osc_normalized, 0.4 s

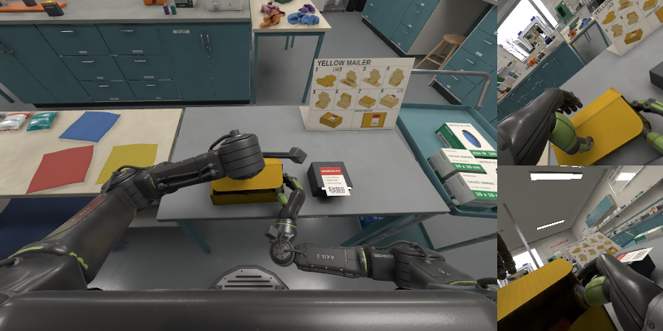R 418 -104 905, 92 36 -14, 38 -82 42, 0, tips 15 44 122, 20 60 125, 4 55 124, -12 52 120, -27 56 110. L 412 -4 1003, 10 0 -99, -99 -1 -10, 61, tips 15 -9 124, 21 -85 125, 4 -85 125, -12 -86 121, -28 -88 109. Base. Head 0 54. Camera 94 -1 1430, 59 0 -81, 0 -100 0

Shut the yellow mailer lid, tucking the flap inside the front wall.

[0.019, -0.018, 0.017, -0.012, 0.032, 0.040, 1.00, 0.032, -0.151, 0.082, 0.003, 0.176, 0.082, -0.002, 0.018, 0.003, 0.004, -0.002, -0.006, 0.000, 0.007, 0.000, -0.025, -0.015, -0.201, 0.002, 0.094, 0.051, -0.30, 0.000, 0.000, 0.000, 0.000, 0.000, 0.000, 0.000, 0.000, 0.000, 0.000, 0.000, 0.000, 0.000, 0.000, 0.000, 0.000, 0.000, 0.000, 0.000, 0.000]
